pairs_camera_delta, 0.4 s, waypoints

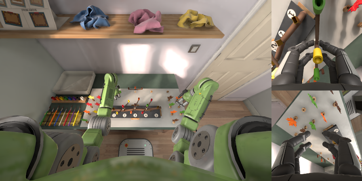R 355 82 727, -17 42 89, -59 68 -44, 34, tips 19 -25 146, 18 25 147, -18 25 146, -18 -25 146. L -184 57 842, -5 55 84, -59 -69 42, 6, tips 19 10 146, 18 -12 146, -18 -5 145, -18 4 145. Base. Head 0 57. Camera 1679, 0 -54 -84

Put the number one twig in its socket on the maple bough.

R: position x=+1 y=+0 z=+0 grip=+1 thumb thumb_x=+0 thumb_y=+0 thumb_z=+0 index index_x=+0 index_y=+0 index_z=+0 middle middle_x=+0 middle_y=+0 middle_z=+0 ring ring_x=+0 ring_y=+0 ring_z=+0 | L: position x=-8 y=+42 z=-45 rotation rx=-1.9 ry=-9.3 rz=-14.4 grip=-6 thumb thumb_x=+0 thumb_y=-28 thumb_z=-17 index index_x=+0 index_y=+39 index_z=-25 middle middle_x=+0 middle_y=+35 middle_z=-25 ring ring_x=+0 ring_y=-35 ring_z=-26 | base forward=+0 left=+0 turn_left=+0.0 | head pan=-0.1 tilt=+0.0
